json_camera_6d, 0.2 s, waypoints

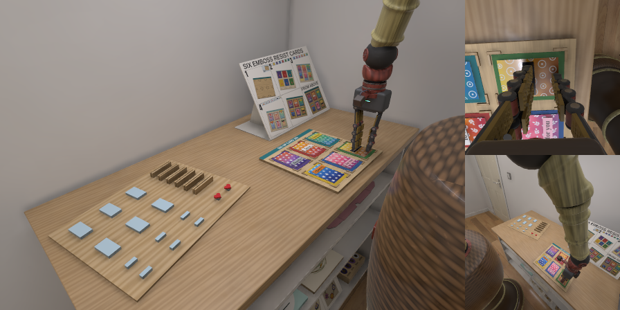R 423 -38 934, 5 87 49, 70 32 -64, 26. Base. Camera 489, -5 -87 -49
{"arm": {"position": [0.423, -0.038, 0.934], "rotation": [0.717, -0.372, 0.590, 0.696, 0.319, -0.644], "gripper": 0.026}, "base": [0.000, 0.000, 0.000]}

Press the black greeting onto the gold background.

{"arm": {"position": [0.425, -0.033, 0.935], "rotation": [0.716, -0.372, 0.590, 0.696, 0.317, -0.645], "gripper": 0.025}, "base": [0.000, 0.000, 0.000]}
